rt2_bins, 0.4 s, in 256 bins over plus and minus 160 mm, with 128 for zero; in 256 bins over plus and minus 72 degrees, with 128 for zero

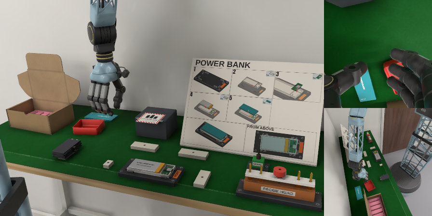R 713 -160 86, 0 0 -100, -81 58 0, 39, tips 0 -32 176, 30 30 178, 0 30 178, -30 30 178. Camera -477 -400 540, 93 4 -37, 2 -100 -5

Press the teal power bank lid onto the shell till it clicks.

0 179 147 116 128 128 149 189 128 128 128 128 128 128 128 128 128 128 128 128
